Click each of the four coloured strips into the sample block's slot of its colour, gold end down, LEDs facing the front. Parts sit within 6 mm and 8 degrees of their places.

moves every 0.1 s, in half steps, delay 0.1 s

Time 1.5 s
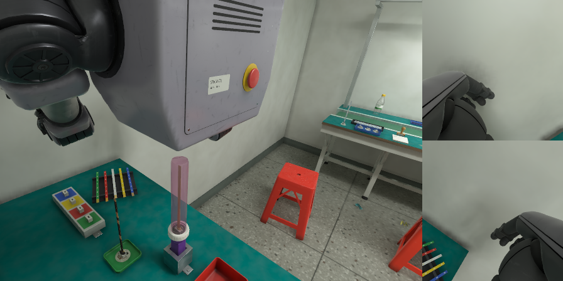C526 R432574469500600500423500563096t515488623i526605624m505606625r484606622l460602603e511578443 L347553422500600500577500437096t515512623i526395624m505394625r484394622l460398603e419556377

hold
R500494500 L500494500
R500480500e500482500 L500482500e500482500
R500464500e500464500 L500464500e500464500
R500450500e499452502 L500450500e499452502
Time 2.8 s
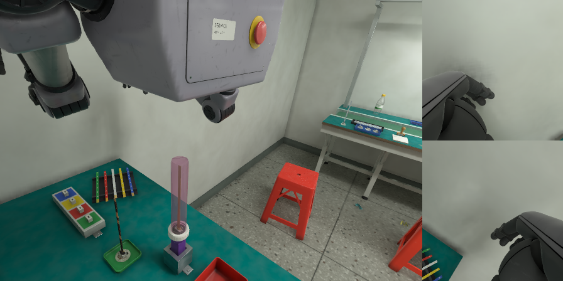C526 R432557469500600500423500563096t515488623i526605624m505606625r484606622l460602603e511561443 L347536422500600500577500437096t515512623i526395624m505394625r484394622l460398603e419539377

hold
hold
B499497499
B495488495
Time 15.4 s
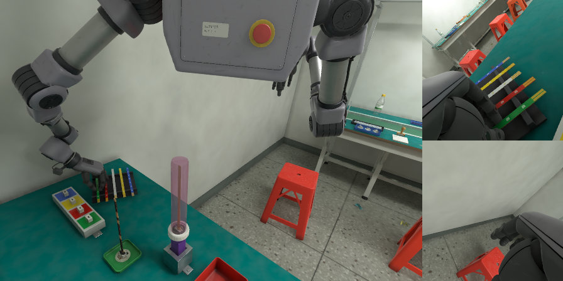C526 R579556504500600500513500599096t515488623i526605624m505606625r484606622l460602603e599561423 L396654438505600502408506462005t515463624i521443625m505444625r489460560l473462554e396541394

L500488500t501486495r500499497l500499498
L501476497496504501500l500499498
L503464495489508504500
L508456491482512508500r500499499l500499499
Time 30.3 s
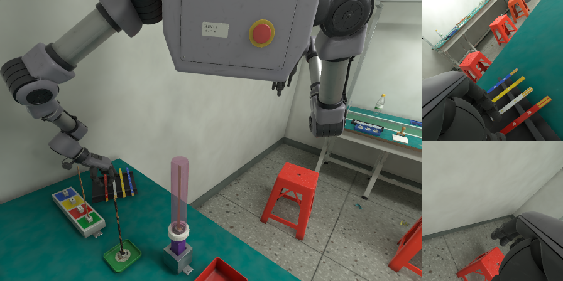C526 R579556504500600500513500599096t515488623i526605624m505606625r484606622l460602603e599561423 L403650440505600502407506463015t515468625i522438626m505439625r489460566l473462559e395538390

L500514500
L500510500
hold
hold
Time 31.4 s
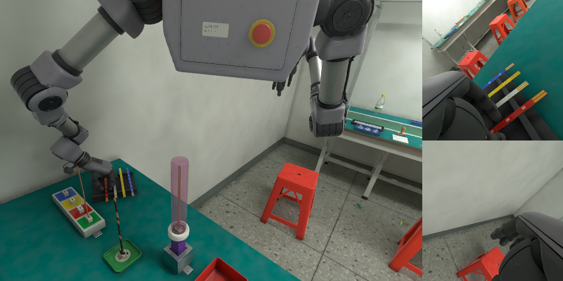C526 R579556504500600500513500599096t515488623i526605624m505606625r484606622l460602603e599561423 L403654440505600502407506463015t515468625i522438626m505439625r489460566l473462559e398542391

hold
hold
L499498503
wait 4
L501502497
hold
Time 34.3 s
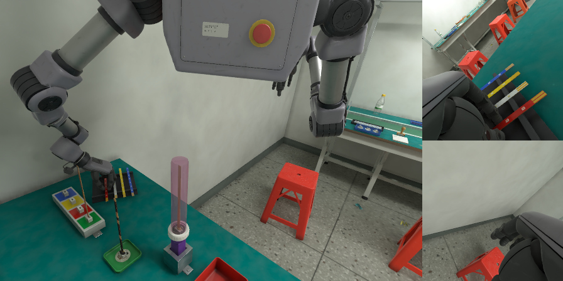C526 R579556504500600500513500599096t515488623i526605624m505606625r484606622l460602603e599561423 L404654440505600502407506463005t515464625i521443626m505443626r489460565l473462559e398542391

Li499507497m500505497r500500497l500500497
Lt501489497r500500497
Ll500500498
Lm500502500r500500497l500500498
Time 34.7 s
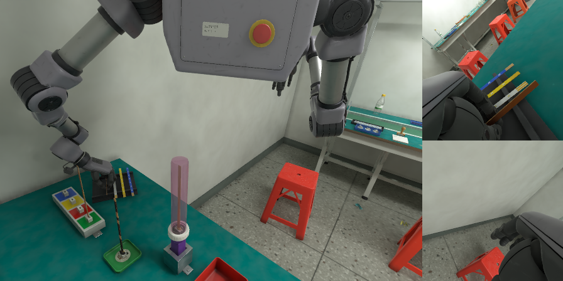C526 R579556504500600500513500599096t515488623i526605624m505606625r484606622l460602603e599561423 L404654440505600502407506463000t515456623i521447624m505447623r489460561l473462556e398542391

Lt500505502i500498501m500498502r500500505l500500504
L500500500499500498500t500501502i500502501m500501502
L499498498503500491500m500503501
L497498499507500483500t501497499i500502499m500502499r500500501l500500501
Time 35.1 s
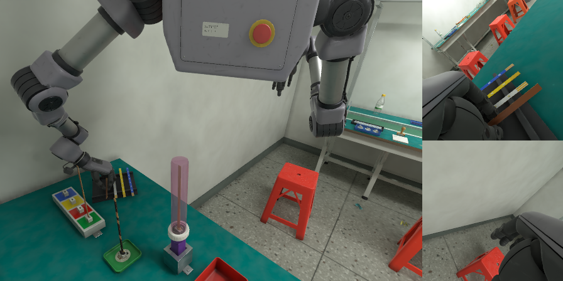C526 R580556504500600500513500599096t515488623i526605624m505606625r484606622l460602603e599561423 L404654440508600503408508463000t515459625i521447626m505447625r489460566l473462559e398542392

L496498499511500475500t501490497i500505498m500504498r500500497l500500498
L496498499512500473500t501489496i500506498m500504498
L498500501512500473500r500500497l500500497
L498500501510500478500t501494498i500504499m500503499
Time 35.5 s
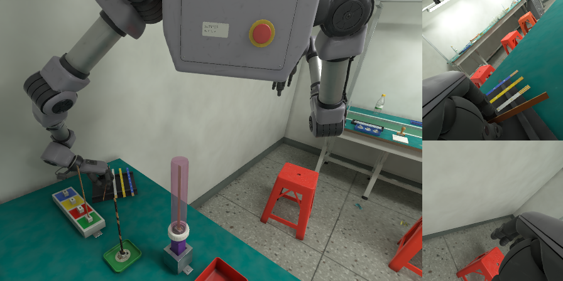C526 R579556504500600500513500599096t515488623i526605624m505606625r484606622l460602603e599561423 L403654440524597510410526464000t515456624i521448625m505449625r489460563l473462558e399545398

L498498501506500485500t500498499i500501499m500501499r500500501l500500501
L494500496t500501500i500499500m500500499
L494500494t500502500i500498500m500498500r500500502
L492500496t500505500i500495500m500494501r500500502l500500501
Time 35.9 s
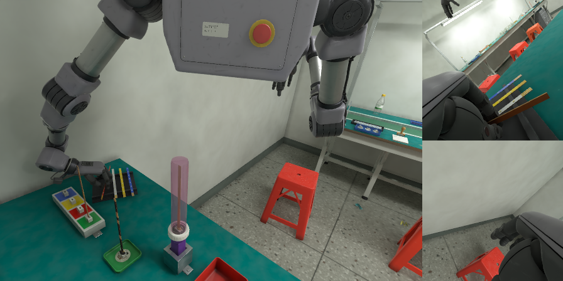C526 R579556504500600500513500599096t515488623i526605624m505606625r484606622l460602603e599561423 L403653440532594514413535465000t514458624i521447625m505448624r489460564l473462558e403550408

L491500497t501509500i501491500m500491501l500500501
L491500497t501509500i501493500
L492500496499500503500m500495500r500500501
L493498498497500505500
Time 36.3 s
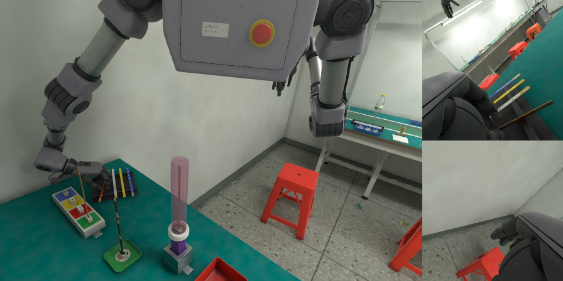C526 R579556504500600500513500599096t515488623i526605624m505606625r484606622l460602603e599561423 L401653439532594514413535465012t515466624i522439625m505440625r489460565l473462559e403550410

L493494498496500512500
L500490500493500517500
L509484501492500520500
L515480506490500522500
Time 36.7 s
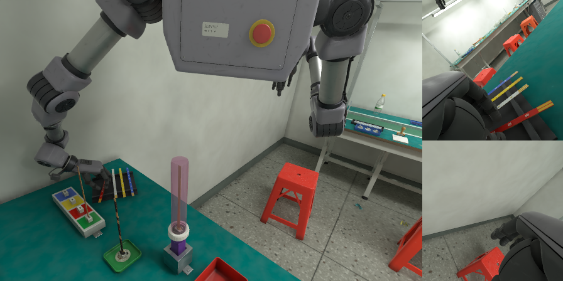C526 R579556504500600500513500599096t515488623i526605624m505606625r484606622l460602603e599561423 L400652439523597510410525464014t515468624i522439625m505438625r489460566l473462559e399546401

L512480504489500525500
L512482504489500525500
L508488504494500515500
L505496503
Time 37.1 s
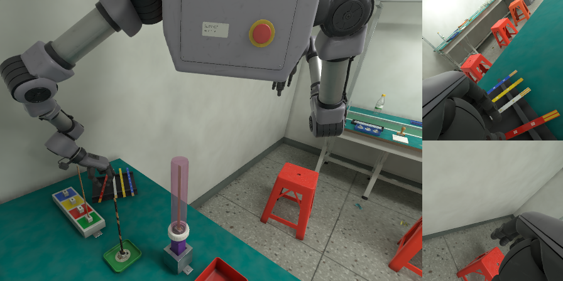C526 R579556504500600500513500599096t515488623i526605624m505606625r484606622l460602603e599561423 L402648439506600502407506463014t515468624i522439625m505438625r489460566l473462559e393536390

L501500502
hold
hold
hold
L496502499500514500500
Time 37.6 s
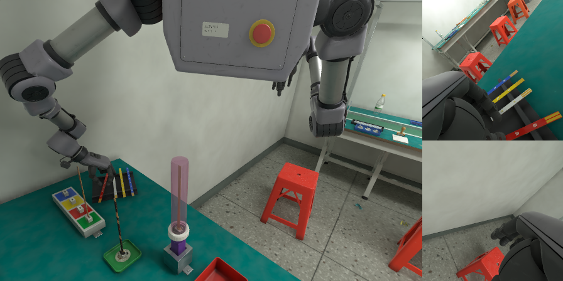C526 R579556504500600500513500599096t515488623i526605624m505606625r484606622l460602603e599561423 L403648439505600502407506463014t515468624i522439625m505438625r489460566l473462559e393535390

L492506501500526500500
L492514502500528500500
L494520502500520500500
L498522501500510500500
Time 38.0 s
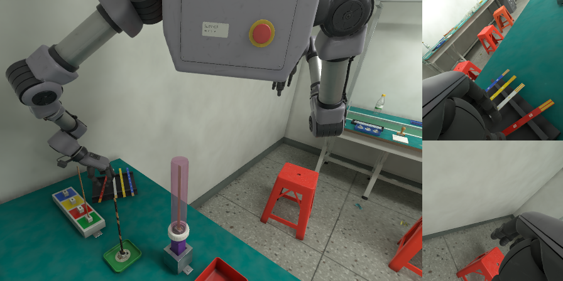C526 R579556504500600500513500599096t515488623i526605624m505606625r484606622l460602603e599561423 L401651440506600501402506479014t515468624i522439625m505438625r489460566l473462559e396540394

L498520501
L500514500
L500510500
hold
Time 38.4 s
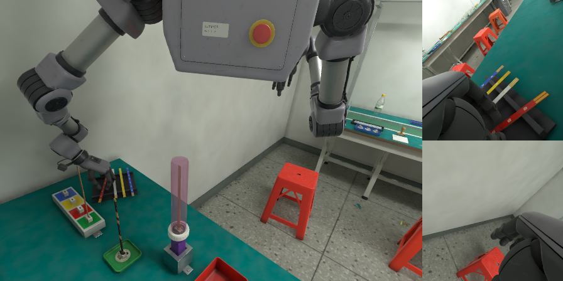C526 R579556504500600500513500599096t515488623i526605624m505606625r484606622l460602603e599561423 L401654440506600501402506480014t515468624i522439625m505438625r489460566l473462559e398543395

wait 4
Lt500497500i500504500m500503500
Lt500496500i500505500m500505500
Li499505500m500505500
Lt500496500i499506500m500505500
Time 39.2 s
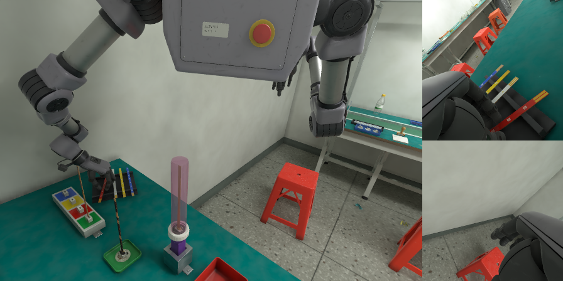C526 R579556504500600500513500599096t515488623i526605624m505606625r484606622l460602603e599561423 L401654440506600501402506480009t515466624i521441626m505441625r489460566l473462559e398544395

Lt500501500i500501500m500505500
Lt500498499i500502499m500501499
Lt501493498i500503498m500502498r500500498l500500499
Lt501488497i500505498m500502498r500500497l500500497
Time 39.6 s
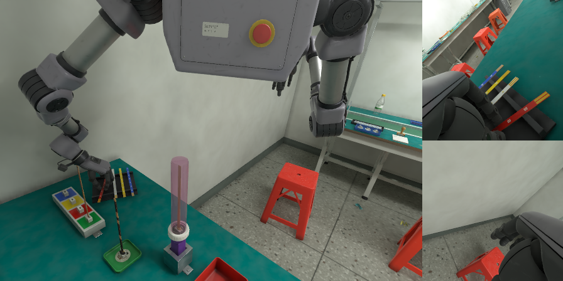C526 R579556504500600500513500599096t515488623i526605624m505606625r484606622l460602603e599561423 L401654440506600501402506480007t515466624i521444626m505445626r489460566l473462559e398544395

hold
Lm500504498r500500497
Lt501491497i500506498r500500497l500500498
Ll500500498
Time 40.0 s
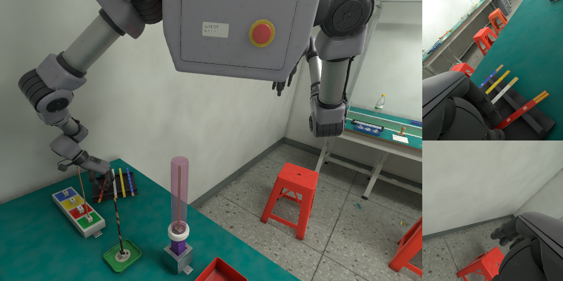C526 R579556504500600500513500599096t515488623i526605624m505606625r484606622l460602603e599561423 L401654440506600501402506480005t515464624i521444625m505444625r489460563l473462556e398544395

Lr500500497l500500498
L499496498t501488496i499508498m500506498l500499498
L499488498t501487495i499508497r500499497l500499498
L499476498497502503500t501486495l500499498
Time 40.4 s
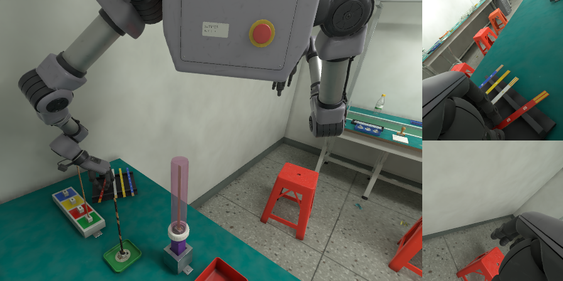C526 R580556504500600500513500599096t515488623i526605624m505606625r484606622l460602603e599561423 L401654440506600501402506480005t515464624i521444626m505444625r489460559l473462554e398543395

L501464497489506506500m500506497r500499498l500499498
L503458495483510512500
L504456492479512520500
L507462489476512525500t502487495r500499499l500499499
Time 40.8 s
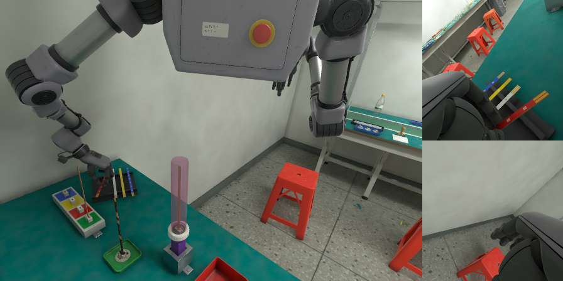C526 R579556504500600500513500599096t515488623i526605624m505606625r484606622l460602603e599561423 L401646438499600492401498485004t515464624i521444625m505444625r488459557l472460551e392535392

L506466487476512529500
L506470487481508533500
L506472485487504536500
L505474484489498537500
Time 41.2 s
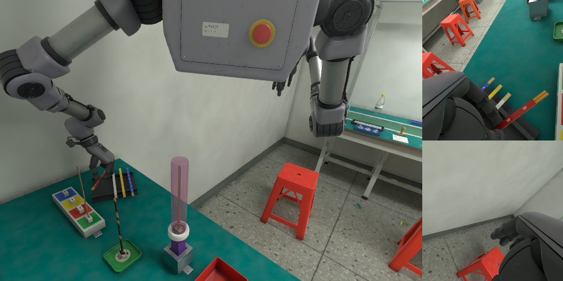C526 R580556504500600500513500599096t515488623i526605624m505606625r484606622l460602603e599561423 L401639436479596479403478494004t515464624i521444625m505445625r488458556l472460551e391533389

L505478484493492538500
L503480484497488537500
L503482484501484535500
L502486487505480534500
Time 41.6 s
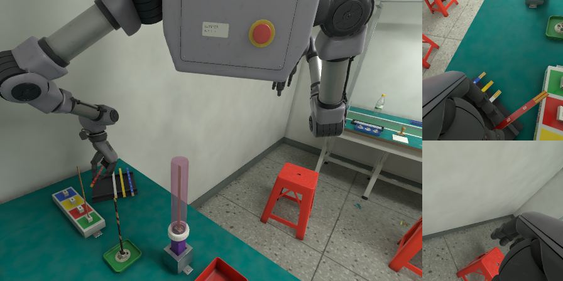C526 R580556504500600500513500599096t515488623i526605624m505606625r484606622l460602603e599561423 L401633431454584472414449490004t515464624i521444625m505445625r488458556l472459550e395534380

L502488487507476534500
L502488487506474532500
L501490489507474529500
L501492489509474527500
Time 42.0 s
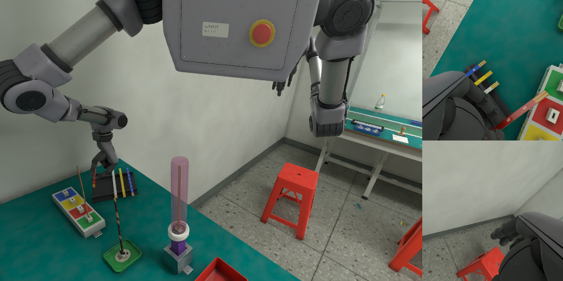C526 R579556504500600500513500599096t515488623i526605624m505606625r484606622l460602603e599561423 L401631429442574467429434475004t515464624i521444625m505445625r488458556l472459550e401537374

L501492489509474527500
L499492490509472527500
L499494490511470526500
L499494490511472526500
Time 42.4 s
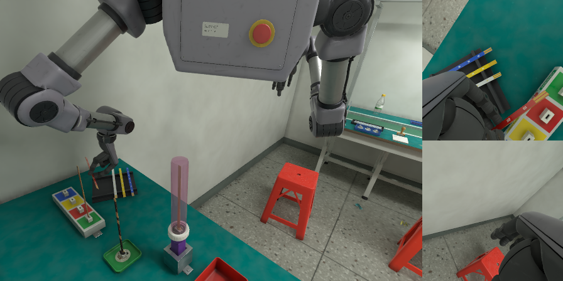C526 R579556504500600500513500599096t515488623i526605624m505606625r484606622l460602603e599561423 L401628426436565459450424459004t515464624i521444625m505445625r488458556l472459550e409541368

L499494490511472526500
L499494492509472527500
L499494492509474527500
L499496490511474528500
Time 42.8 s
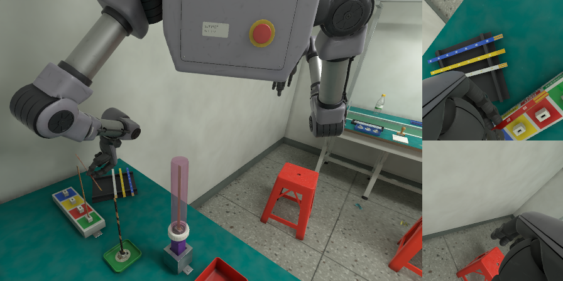C526 R579556504500600500513500599096t515488623i526605624m505606625r484606622l460602603e599561423 L401627424435556449475421444004t515464624i521444625m505445625r488458556l472459550e418546364

L498496488511474528500
L497496490509474529500
L497496490509474529500
L497496490510476530500t503486496r500499500
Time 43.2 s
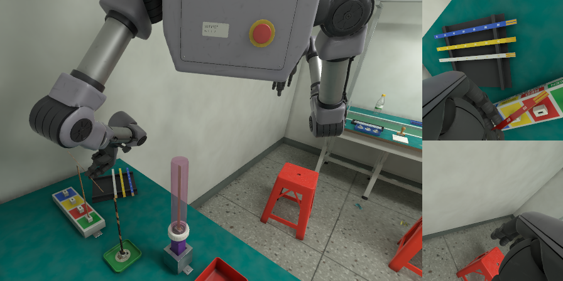C526 R579556504500600500513500599096t515488623i526605624m505606625r484606622l460602603e599561423 L400625421435547441502423436004t515464624i521444625m505445625r488458556l472459550e427550363

L496496489511478532500
L496498489509480533500
L496500487509482533500
L496500487507484534500
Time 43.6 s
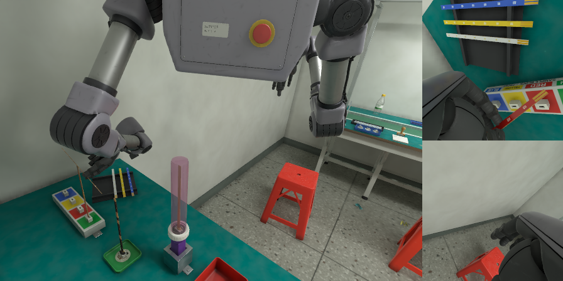C526 R579556504500600500513500599096t515488623i526605624m505606625r484606622l460602603e599561423 L399624419436537433531432434004t516464624i521444625m505445625r488457556l472459550e436554364

L496498487507484535500
L496500487508488537500
L495502485506492538500
L494502483506494538500
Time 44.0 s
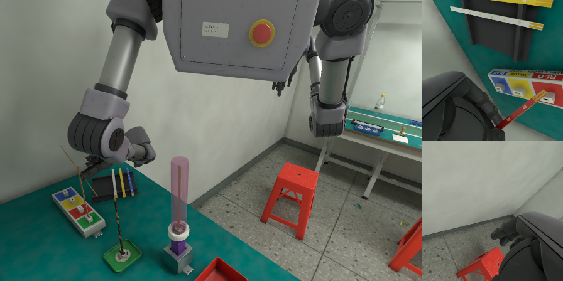C526 R579556504500600500513500599096t515488623i526605624m505606625r484606622l460602603e599561423 L398624416436525427554447435004t516463624i521444625m505445625r488457556l472459550e442557366

L492502484506496538500
L489506480504500537500
L487508475504504537500
L487510475502506527500t501487495
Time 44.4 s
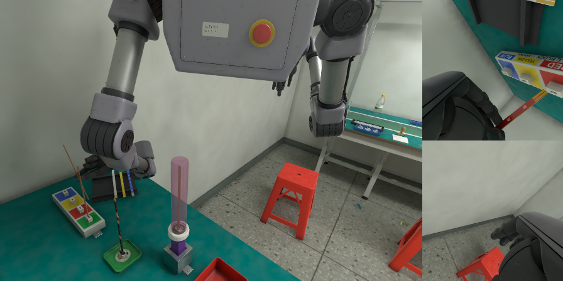C526 R579556504500600500513500599096t515488623i526605624m505606625r484606622l460602603e599561423 L397624412433510426568467435004t516463624i521444625m505445625r488457556l472459550e446560369

L486510477
L489506485
L494502494
hold
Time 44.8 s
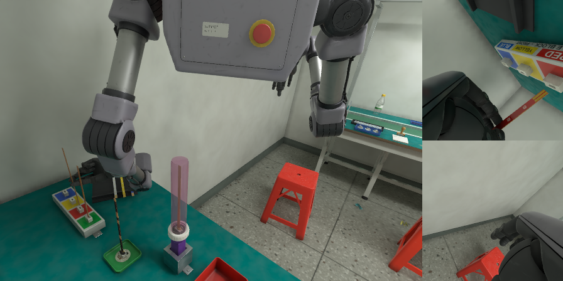C526 R579556504500600500513500599096t515488623i526605624m505606625r484606622l460602603e599561423 L394625408431502428570476432004t516463624i521444625m505445625r488457556l472459550e446560370

hold
hold
hold
L500508500499500498500
L500514500499500496500
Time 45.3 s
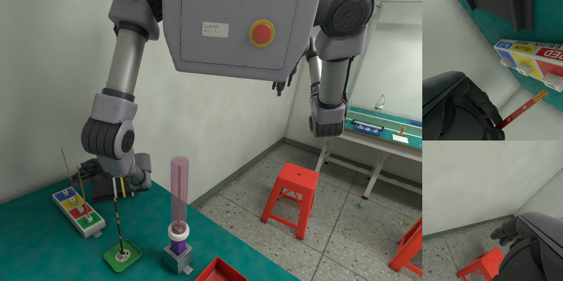C526 R579556504500600500513500599096t515488623i526605624m505606625r484606622l460602603e599561423 L394626407431503428570475433004t516463624i521444625m505445625r488457556l472459550e446560370

L502514499
L500508500
L497504503
L496502506501500502500
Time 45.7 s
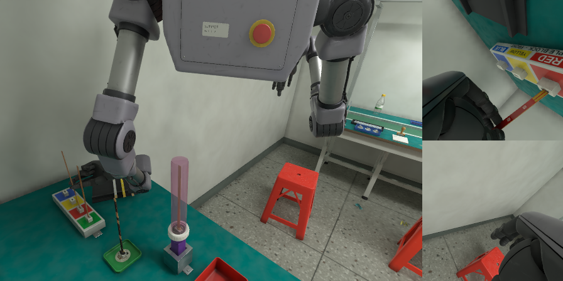C526 R580556504500600500513500599096t515488623i526605624m505606625r484606622l460602603e599561423 L394628407431503428569474433004t516463624i521444625m505445625r488457556l472459550e446561371

L504502499507500508500
L510504492513500515500
L510504492510500511500
hold
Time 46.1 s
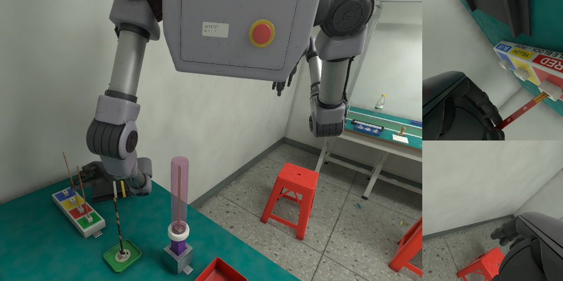C526 R580556504500600500513500599096t515488623i526605624m505606625r484606622l460602603e599561423 L395629407431503428571483431004t515464624i521444625m505445625r488457556l472459550e447562372

hold
hold
L506502494504500507500t501483494i499510497m500507497l500500501
L511506490511500513500t503471487i499516493m500513493r500501501l500501501
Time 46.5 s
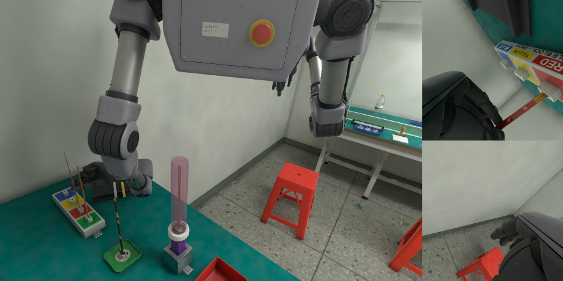C526 R579556504500600500513500599096t515488623i526605624m505606625r484606622l460602603e599561423 L395629407431502428571484431004t515464624i521444625m505445625r488457556l472459550e448562372

L513510489511500513500t505463480i498521490m500517490
L508510493507500508500
L505510496504500505500i498521490m500518490r500500499
L501510497503500501500r500499499l500499499
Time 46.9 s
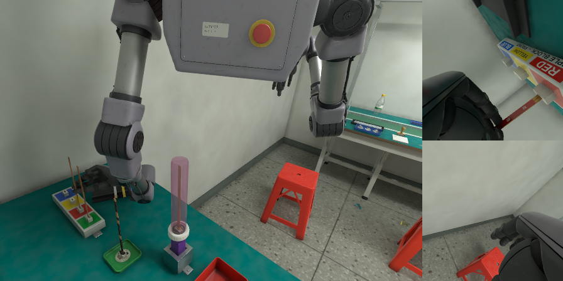C526 R579556504500600500513500599096t515488623i526605624m505606625r484606622l460602603e599561423 L397630405430501428572495431002t514462623i521445625m505445625r488458557l472460551e450563374

L502512499
L504514499
L504514499
hold
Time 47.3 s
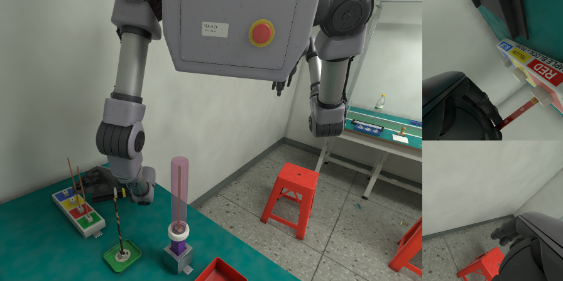C526 R579556504500600500513500599096t515488623i526605624m505606625r484606622l460602603e599561423 L397632405430501428572496430002t511462623i521445625m505445625r488457556l472459551e451564376

L502502499t510464480
L502496499
L500494500
L500492500
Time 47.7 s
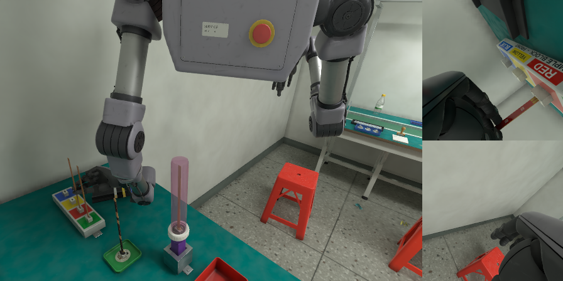C526 R579556504500600500513500599096t515488623i526605624m505606625r484606622l460602603e599561423 L397631405430502428572496430002t513462623i521444626m505445625r488457556l472459551e450564375

L500494500498500501500
L500496500498500501500
hold
Lt508464480i498523489
Lt506472487i499517492m500514492
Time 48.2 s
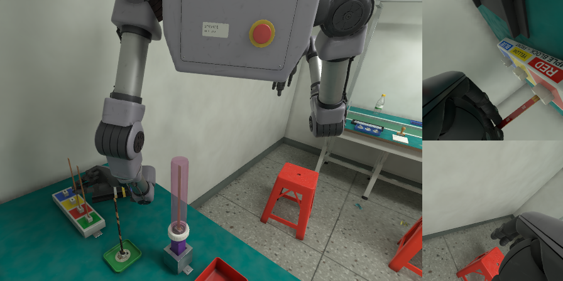C526 R580556504500600500513500599096t515488623i526605624m505606625r484606622l460602603e599561423 L397631405430501428572495430002t516462623i521444626m505445625r488457556l472459551e450563374

Lt502490497i500506498m500505498
Lt499500500i500499500m500499500
Lt499500500
Lt499500500i500499500m500499500
Lt499500499
Lt500502499i500498499m500498499
Lt500504499i500496499m500496499
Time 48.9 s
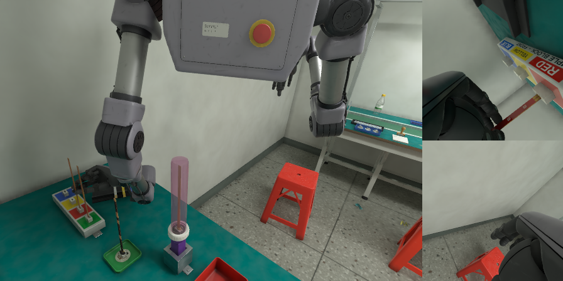C526 R580556504500600500513500599096t515488623i526605624m505606625r484606622l460602603e599561423 L397630405430501428572495431007t515464624i521442626m505443626r488457556l472459551e450563374

hold
Lt500502500r500501503l500501502
L501500502t500500501m500499501r500502506l501502505
L505498509t500500501r500503507l501502506
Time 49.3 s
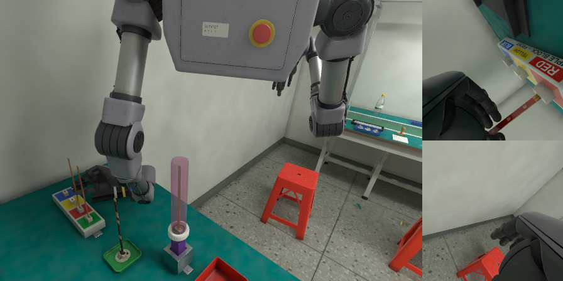C526 R579556504500600500513500599096t515488623i526605624m505606625r484606622l460602603e599561423 L397630405430501428572495431014t515468623i522438625m505439625r488457556l472460551e450563374

L512498517r500502506l501502506
L520498529502496493500r500501504
L524496536503494484500r500500503l500500503
L522496535502492474500
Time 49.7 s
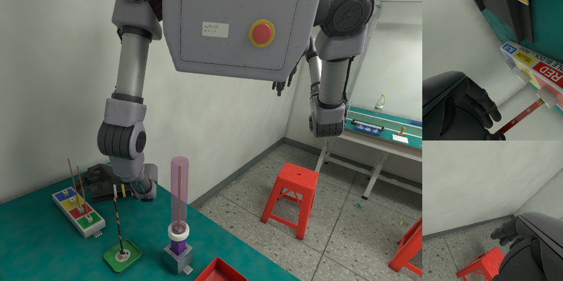C526 R579556504500600500513500599096t515488623i526605624m505606625r484606622l460602603e599561423 L400630408431503427572494431015t515468624i522438625m505438626r489460564l473463558e451564375

L518496528501490466500l500500501
L514496525502492461500
L513496525503496459500
L509498522502500461500
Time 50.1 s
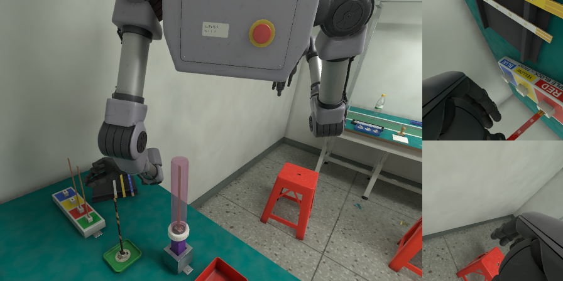C526 R579556504500600500513500599096t515488623i526605624m505606625r484606622l460602603e599561423 L404630414438519424573478436015t515468624i522438625m505438626r489460566l473462560e452563373

L509498522500502462500
L509500520500506462500
L510500518500510460500
L509500516498514463500
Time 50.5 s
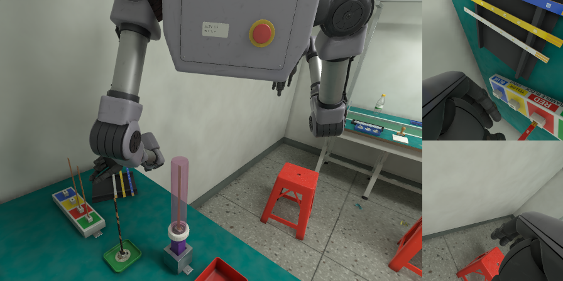C526 R579556504500600500513500599096t515488623i526605624m505606625r484606622l460602603e599561423 L406630419445536425563459434015t515468624i522438625m505438626r489460566l473462560e449561370

L508500518499516465500
L508502516497518465500
L508502516497520465500
L507502515498522467500
